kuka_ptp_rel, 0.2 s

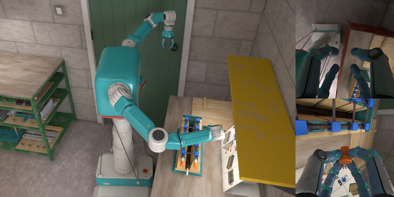R joints 54 64 -44 72 -60 82 152, 527 -323 198, 1 70 -72, 75 47 47, 15, tips 0 -14 123, 16 0 122, 0 15 123, -13 0 122. L joints 87 82 -40 121 -56 114 115, 314 302 413, -1 0 -100, 70 71 0, 34, tips 0 23 123, 24 0 123, 0 -24 123, -24 0 124. Torso joints 450. Base. Camera 191 -1390 1287, 0 78 -62, 100 2 1

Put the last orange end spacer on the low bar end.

R: PTP_REL {A1 -4.65, A2 5.02, A3 2.21, A4 0.54, A5 5.56, A6 0.47, A7 2.44}
R: GRIP(0.7)
R: SET_index({index_x -0.1, index_y 0.0, index_z 0.9})
R: SET_middle({middle_x 0.0, middle_y 0.0, middle_z 1.0})
L: GRIP(33.4)
